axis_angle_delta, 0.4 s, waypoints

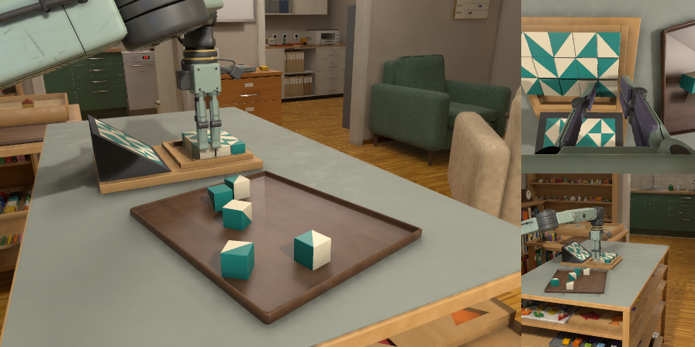R 702 250 71, 0 0 -100, 0 -100 0, 40. Base. Camera 472 -538 272, 38 86 -33, 91 -41 -2

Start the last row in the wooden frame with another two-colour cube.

position: 0.0 0.0 0.8; rotation: -0.72 -0.16 0.68 0.5
base: 0.0 0.0 0.0
